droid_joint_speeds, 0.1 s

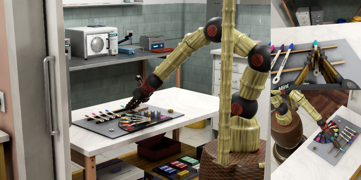R joints -14 -19 71 83 74 -12 116, 683 107 40, 76 -1 -65, -1 -100 0, 10. Torso joints 32. Camera -992 1401 648, 76 -61 -24, -63 -78 -1

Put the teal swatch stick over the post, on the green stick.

[0.00, -0.02, -0.09, 0.10, 0.04, 0.00, -0.04, 0.95, 0.000]
